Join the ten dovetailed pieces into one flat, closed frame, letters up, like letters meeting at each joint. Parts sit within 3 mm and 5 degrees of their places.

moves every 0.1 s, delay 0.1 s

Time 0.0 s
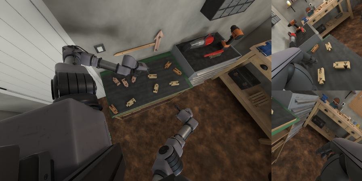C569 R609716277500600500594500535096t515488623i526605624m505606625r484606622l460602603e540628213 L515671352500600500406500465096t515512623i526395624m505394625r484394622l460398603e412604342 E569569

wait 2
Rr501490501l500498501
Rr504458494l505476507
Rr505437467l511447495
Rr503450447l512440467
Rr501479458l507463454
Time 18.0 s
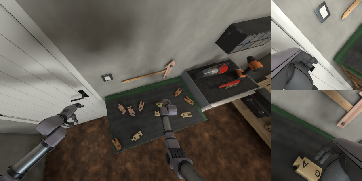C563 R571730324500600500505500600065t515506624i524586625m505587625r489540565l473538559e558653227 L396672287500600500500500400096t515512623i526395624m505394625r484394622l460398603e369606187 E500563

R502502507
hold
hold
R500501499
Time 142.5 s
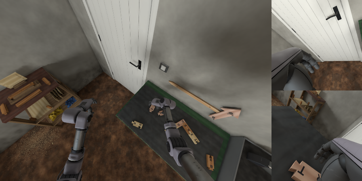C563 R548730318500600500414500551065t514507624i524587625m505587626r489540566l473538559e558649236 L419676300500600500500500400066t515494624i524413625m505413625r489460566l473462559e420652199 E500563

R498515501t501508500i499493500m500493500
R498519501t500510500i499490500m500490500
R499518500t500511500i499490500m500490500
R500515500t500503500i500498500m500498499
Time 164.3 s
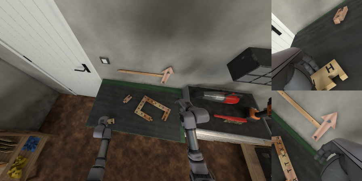C563 R584676300500600500500500600066t515506625i524587626m505587626r489540566l473538559e583652198 L432739282500600500514500401041t515480624i523424625m505424625r489460564l473462558e447655188 E500563

L500500500i500505500r500500497l500500498
Lt501490499i500506499m500506499r500500497l500500498
Lt501489498i500506499m500507499l500500498
Lr500500497l500500498
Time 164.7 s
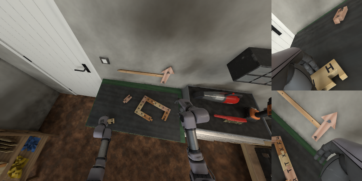C563 R584676300500600500500500600066t515506625i524587626m505587626r489540566l473538559e583652198 L432739283500600500514500401040t515480624i523425625m505425625r489460560l473462555e447655188 E500563

Lm500506499l500499498
L500500499r500499497l500499498
L500497499
L500493500r500499498l500499498
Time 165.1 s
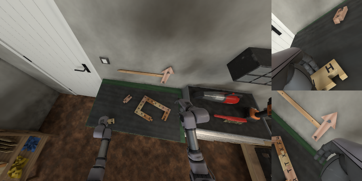C563 R584676300500600500500500600066t515506625i524587626m505587626r489540566l473538559e583652198 L432739282500600500514500401040t515480624i523425625m505425625r488459557l473461553e447655187 E500563

L500487501
L500482500
L500482500r500499499l500499499
L500486500
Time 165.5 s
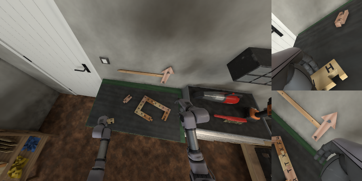C563 R584676300500600500500500600066t515506625i524587626m505587626r489540566l473538559e583652198 L432733282500600500514500401040t515480624i523425625m505425625r488458556l472460551e447654185 E500563

L500492500
hold
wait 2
B500500498
B499500491
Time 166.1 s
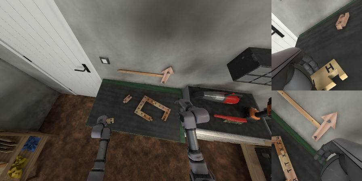C563 R584676300500600500500500600066t515506625i524587626m505587626r489540566l473538559e583652198 L432731282500600500514500401040t515480624i523425625m505425625r488457555l472460551e447654184 E500563

B498500479
B497499467
B496499457
B494499447
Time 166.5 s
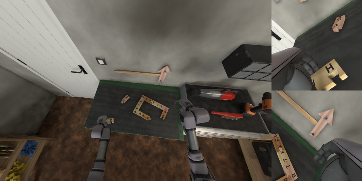C563 R584676300500600500500500600066t515506625i524587626m505587626r489540566l473538559e583652197 L432731282500600500514500401040t515480624i523425625m505425625r488457555l472460551e447654185 E500563

B493499438
B493498431
B493498425
B492498421
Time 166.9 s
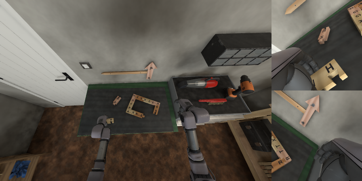C563 R584676300500600500500500600066t515506625i524587626m505587626r489540566l473538559e583652196 L432731282500600500514500401040t515480624i523425625m505425625r488457555l472460551e447654185 E500563

B491499418
B491499416
B492499416
B492498417
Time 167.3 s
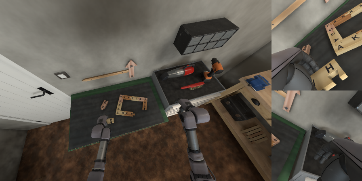C563 R584676300500600500500500600066t515506625i524587626m505587626r489540566l473538559e583652195 L432731282500600500514500401040t515480624i523425625m505425625r488457555l472460551e447654185 E500563

B492498423
B492498428
B493499433
B494499443
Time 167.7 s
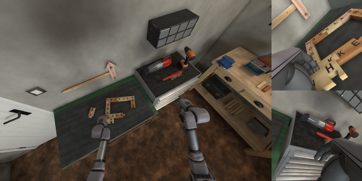C563 R584676300500600500500500600066t515506625i524587626m505587626r489540566l473538559e583652196 L432731282500600499514499401040t515480624i523425625m505425625r488457555l472460551e447654185 E500563

B495499451
B496499462
B497499472
B499500483
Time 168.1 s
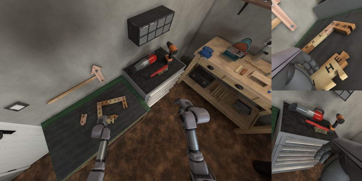C563 R584676300500600500500500600066t515506625i524587626m505587626r489540566l473538559e583652198 L432731282500600500514500401040t515480624i523425625m505425625r488457555l472460551e447654184 E500563

hold
hold
hold
hold
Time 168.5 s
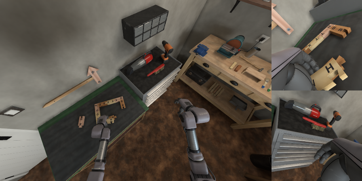C563 R584676300500600500500500600066t515506625i524587626m505587626r489540566l473538559e583652198 L432731282500600500514500401040t515480624i523425625m505425625r488457555l472460551e447654184 E500563

hold
L505498504500505500500
L511495508500512500500
L519492514500519500500
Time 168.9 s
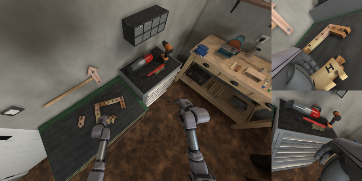C563 R584676300500600500500500600066t515506625i524587626m505587626r489540566l473538559e583652198 L433730283500600500510500400040t515480624i523425625m505425625r488457555l472460551e447654185 E500563

L524490518500526500500
L529490522500530499500
L530492523500532499500
L531495523500533499500
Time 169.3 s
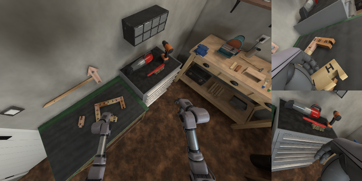C563 R584676300500600500500500600066t515506625i524587626m505587626r489540566l473538559e583652198 L443727290500600500474500404040t515480624i523425625m505425625r488457555l472460551e448656193 E500563

L532497523500533499500
L531500523500533499500
L532503523500533499500
L531507523500533500500
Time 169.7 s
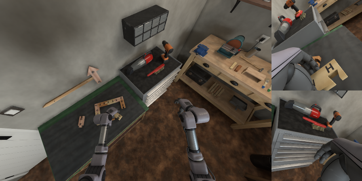C563 R584676300500600500500500600066t515506625i524587626m505587626r489540566l473538559e583652198 L456726300500600500433500426040t515480624i523425625m505425625r488457555l472460551e449656210 E500563

L529510521500531500500
L525511519500527499500
L520510516500521499500
L514508511500515500500
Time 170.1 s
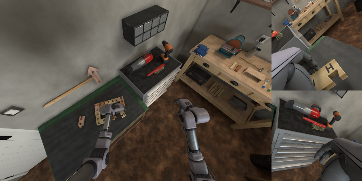C563 R584676300500600500500500600066t515506625i524587626m505587626r489540566l473538559e583652198 L467730308500600500409500459040t515480624i523425625m505425625r488457555l472460551e452652229 E500563

L509505506500510500500
L505503503500505500500
hold
hold
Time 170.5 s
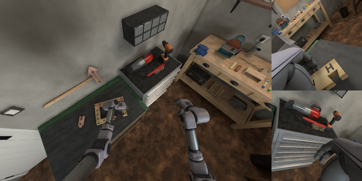C563 R584676300500600500500500600066t515506625i524587626m505587626r489540566l473538559e583652198 L471732311500600500404500471040t515480624i523425625m505425625r488457555l472460551e453650235 E500563

L499500500500500500500
hold
hold
L500502500
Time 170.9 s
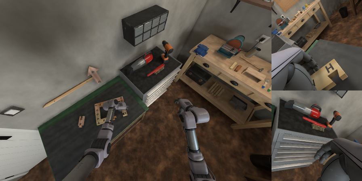C563 R584676300500600500500500600066t515506625i524587626m505587626r489540566l473538559e583652198 L471733311500600500404500471040t515480624i523425625m505425625r488457555l472460551e453650235 E500563

L500504500
L500506500
L500507500
L500508500
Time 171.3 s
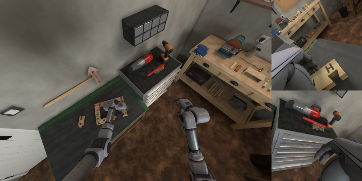C563 R584676300500600500500500600066t515506625i524587626m505587626r489540566l473538559e583652198 L471735311500600500404500471040t515480624i523425625m505425625r488457555l472460551e453649236 E500563

L500509500
L500509500
L500508501
L500506501
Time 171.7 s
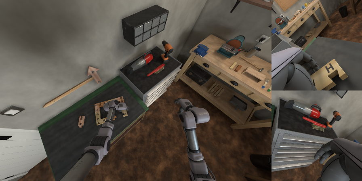C563 R584676300500600500500500600066t515506625i524587626m505587626r489540566l473538559e583652198 L471739311500600500404500471040t515480624i523425625m505425625r488457555l472460551e452648239 E500563

L500503501
hold
hold
hold
R494503503500497500500 Lt500495499i500503500m500503499
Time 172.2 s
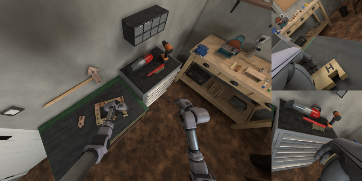C563 R584676300500600500500500600066t515506625i524587626m505587626r489540566l473538559e583652198 L471739311500600500404500471040t515480624i523425625m505425625r488457555l472460551e452648240 E500563

R487507508500494500500 Lt501500500i500501500m500501500
R478512513500491500500 L499499500t500501500i500499500m500499500
R471517517500488500500 L499497500m500499500
R465520520500486500500 L499489500i500499500m500499500
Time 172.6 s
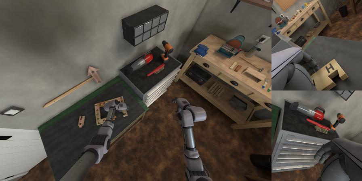C563 R578680304500600500490500600066t515506625i524587626m505587626r489540566l473538559e572655204 L471739311500600500404500471043t515482624i523424625m505424626r488457555l472460551e452648239 E500563

R463520521500485500500 L499480500500499500500t500501500i500498500m500498500
R464520521500485500500 L493468499500495500500t500505500i500495500m500495500r500500501
R466519520500485500500 L485460496500490500500t500509500i501492500m500492500r500502505l500501504
R471516516500487500500 L474457494500482500500t500510500i501491500m500491500r500503506l501503505
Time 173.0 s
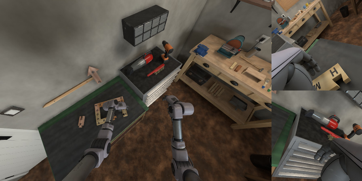C563 R563688312500600500469500595066t515506625i524587626m505587626r489540566l473538559e558655214 L469729311500600500406500466049t515484624i523420625m505420626r488457556l472460551e452652229 E500563

R477513513500490500500 L466459493500476500500r500502507l501502506
R483509509501493500500 L461460492499472500500t500504500r500500505l500501505
R489506506501496500500 L459460492499471500500r500500504
R495503503 L459460492500471500500l500500502
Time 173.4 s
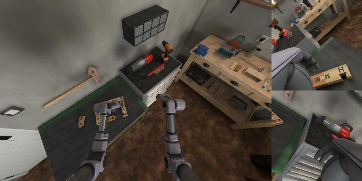C563 R554693317500600500457500590066t515506625i524587626m505587626r489540566l473538559e553655218 L455712308500600500422500437065t515493624i524413625m505413626r489460564l473462558e445655214 E500563

L459459492500471500500
R500500500500500500500 L459460492500471500500
L459461492500471500500
L459460492500471500500
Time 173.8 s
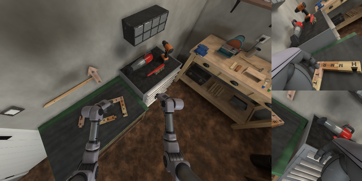C563 R553693318500600500456500590066t515506625i524587626m505587626r489540566l473538559e553655219 L438695304500600500454500411066t515493624i524413625m505413626r489460566l473462559e434655204 E500563

L461462492500473500500
L467468494500477500500
L473474495500481500500
L481481497500486500500
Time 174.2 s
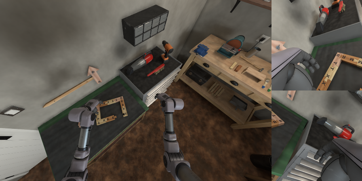C563 R553693318500600500456500590066t515506625i524587626m505587626r489540566l473538559e553655219 L424681301500600500488500401066t515493624i524413625m505413626r489460566l473462559e423653199 E500563

L487487498500491501500
L494494499500495501500
L498498499
hold
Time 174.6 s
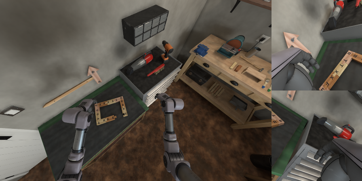C563 R553693318500600500456500590066t515506625i524587626m505587626r489540566l473538559e553655219 L419676300500600501500501400066t515493624i524413625m505413626r489460566l473462559e420652199 E500563

hold
hold
B501501504
B502502512
B503504521
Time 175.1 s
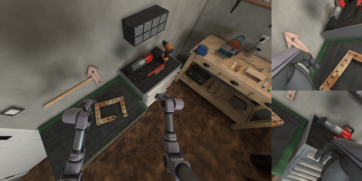C563 R553693318500600500456500590066t515506625i524587626m505587626r489540566l473538559e552655219 L419676300500600500500500400066t515493624i524413625m505413626r489460566l473462559e420652198 E500563

B503506530
B504508539
B506510546
B507511553
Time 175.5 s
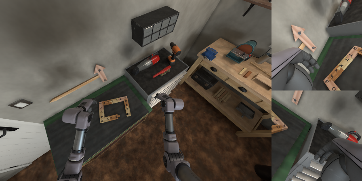C563 R553693318500600500456500590066t515506625i524587626m505587626r489540566l473538559e551654220 L419676300500600500500500400066t515493624i524413625m505413626r489460566l473462559e420652198 E500563

B508512560
B508514567
B509515572
B509516577
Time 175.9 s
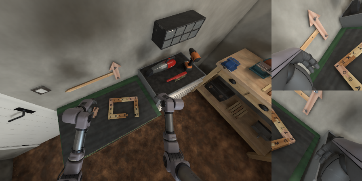C563 R553693318500600500456500590066t515506625i524587626m505587626r489540566l473538559e551655221 L419676300500600501500501400066t515493624i524413625m505413626r489460566l473462559e419652197 E500563

B509517581
B510518584
B510518586
B510518586
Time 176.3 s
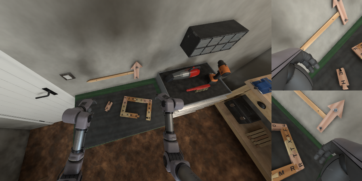C563 R553693318500600500456500590066t515506625i524587626m505587626r489540566l473538559e551654221 L419676300500600501500501400066t515493624i524413625m505413626r489460566l473462559e419652197 E500563

B510518586
B510518587
B510517584
B510517582
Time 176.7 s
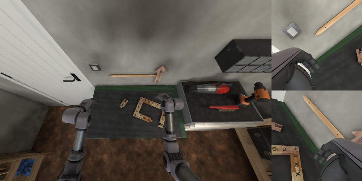C563 R553693318500600500456500590066t515506625i524587626m505587626r489540566l473538559e551655221 L419676300500600501500501400066t515493624i524413625m505413626r489460566l473462559e419652197 E500563

B510517579
B509516575
B508514570
B507513563
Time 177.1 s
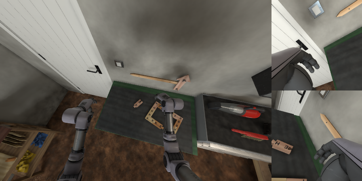C563 R553693318500600500456500590066t515506625i524587626m505587626r489540566l473538559e551655220 L419676300500600501500501400066t515493624i524413625m505413626r489460566l473462559e419652197 E500563

B507512556
B506510549
B506508542
B504507534
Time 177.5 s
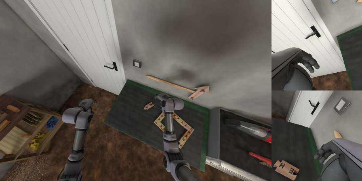C563 R553693318500600500456500590066t515506625i524587626m505587626r489540566l473538559e552655220 L419676300500600501500501400066t515493624i524413625m505413626r489460566l473462559e420652198 E500563

B503505526
B502504517
B501501508
hold
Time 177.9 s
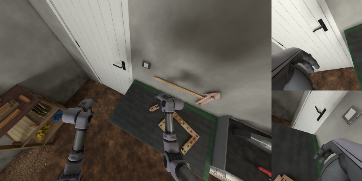C563 R553693318500600500456500590066t515506625i524587626m505587626r489540566l473538559e552655219 L419676300500600501500501400066t515493624i524413625m505413626r489460566l473462559e420652198 E500563

hold
hold
hold
hold
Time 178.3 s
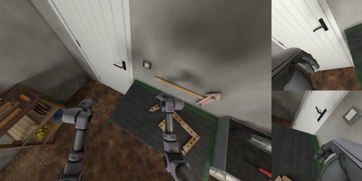C563 R553693318500600500456500590066t515506625i524587626m505587626r489540566l473538559e553655219 L419676300500600500500500400066t515493624i524413625m505413626r489460566l473462559e421652199 E500563

R500510500
R501521500
R501536499
R502545499
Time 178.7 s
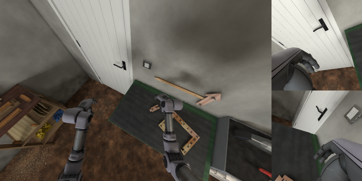C563 R554699318500600500456500590066t515506625i524587626m505587626r489540566l473538559e553655218 L419676300500600500500500400066t515493624i524413625m505413626r489460566l473462559e421652199 E500563

R502553498500501500500
R502553498
R501547499
R501539499
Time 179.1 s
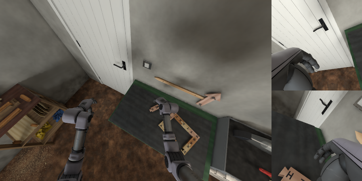C563 R554720317500600500457500590066t515506625i524587626m505587626r489540566l473538559e555654220 L419676300500600500500500400066t515493624i524413625m505413626r489460566l473462559e421652199 E500563

R501528500
R501517500
R500509500
hold
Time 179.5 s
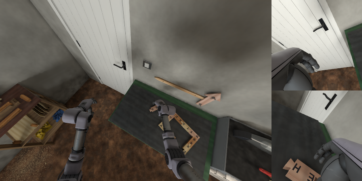C563 R555731317500600500457500590066t515506625i524587626m505587626r489540566l473538559e555654222 L419676300500600501500501400066t515493624i524413625m505413626r489460566l473462559e421652199 E500563

hold
R500499500
R500501500t500499500m500498500
R500506500t500502500i500496500m500495500
R499512501t500506500i499493500m500492500
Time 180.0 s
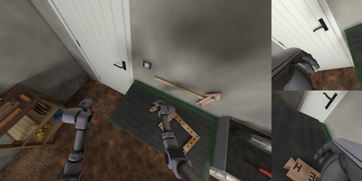C563 R555731317500600500457500590066t515506625i524587626m505586626r489540566l473538559e555654223 L419676300500600500500500400066t515493624i524413625m505413626r489460566l473462559e421652199 E500563

R500516501t500509500i499490500m500490500
R500516500t500509500i499490500m500495500
R500513499t500509500i500495500m500495500
R500510500t500499500m500498500
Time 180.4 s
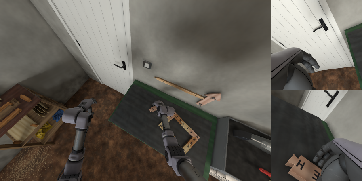C563 R554738317500600500457500590046t515515625i523576626m505577626r489540566l473538559e555653226 L419676300500600501500501400066t515493624i524413625m505413626r489460566l473462559e421652199 E500563

Rt500503499i500496499m500495499r500500499
Rt501508499i499493499m500493499r500500497l500500498
R500500499t501512498i499492499m500492498
Rr500500497l500500497
